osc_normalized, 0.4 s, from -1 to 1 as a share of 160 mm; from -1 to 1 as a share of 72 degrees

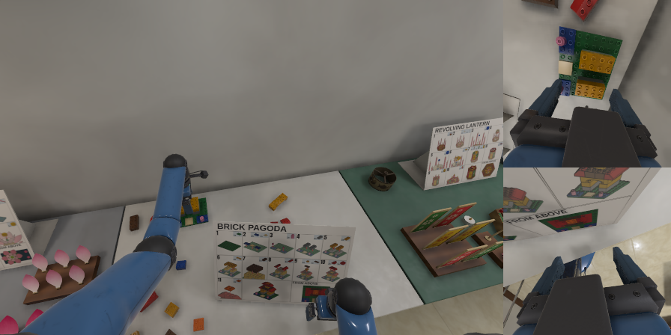R 232 -221 79, 0 0 -100, -3 -100 0, 94. L 635 263 80, 0 0 -100, 97 22 0, 92. Base. Camera 110 0 852, 68 0 -73, 0 -100 0

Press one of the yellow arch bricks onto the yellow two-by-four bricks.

[0.000, 0.000, 0.000, 0.000, 0.000, 0.000, -1.00, -0.030, 0.031, 0.011, 0.000, 0.000, 0.000, -0.97, 0.000, 0.000, 0.000]
